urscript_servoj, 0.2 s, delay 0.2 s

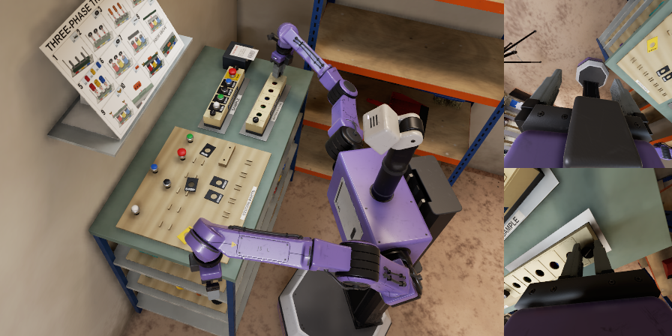R joints 118 116 90 63 -64 -127 -138, 159 -811 89, 11 -3 -99, -79 -61 -7, 24. L joints 148 5 24 61 20 -111 54, 564 160 320, 0 0 -100, 0 -100 0, 94. Torso joints 726. Base. Camera 569 610 1397, -13 -58 -81, -98 18 3
servoj([2.0637, 2.0271, 1.5700, 1.0977, -1.1116, -2.2173, -2.4136]) # right
rq_move(190) # right
servoj([2.5909, 0.0840, 0.4201, 1.0668, 0.3452, -1.9352, 0.9495]) # left
rq_move(0) # left
set_torso([0.726])
set_base([0.000, 0.000, 0.0000])

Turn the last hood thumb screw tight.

servoj([1.8901, 2.0488, 1.5882, 1.1970, -1.1608, -2.0892, -1.3440]) # right
rq_move(213) # right
servoj([2.5870, 0.0827, 0.4201, 1.0633, 0.3452, -1.9354, 0.9492]) # left
set_base([0.000, 0.000, -0.0004])
